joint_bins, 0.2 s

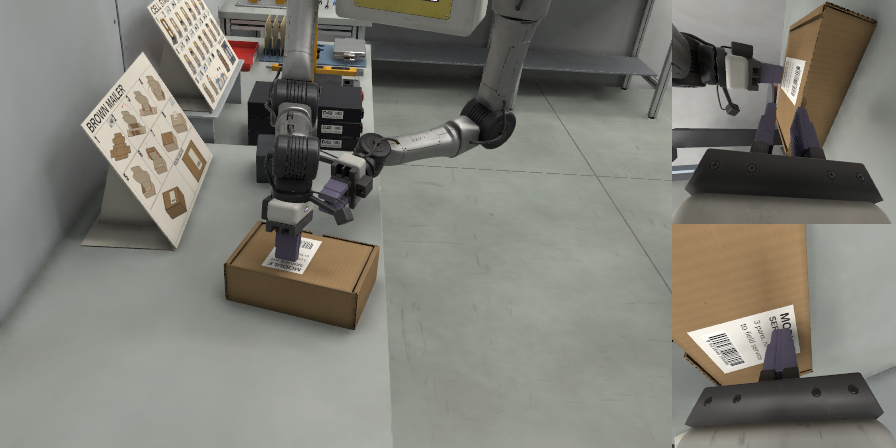R joints 30 -9 -23 71 1 -91 -70, 581 -26 104, 21 2 -98, 97 8 21, 0. L joints -13 -2 -38 102 -76 -31 -20, 409 -16 119, 98 -13 -18, -18 -1 -98, 21. Torso joints 460. Base. Camera 1438 373 762, -80 -29 -53, -37 93 5

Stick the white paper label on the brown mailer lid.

116 131 125 147 126 121 130 0 111 137 125 152 132 125 119 154 128 128 128 128
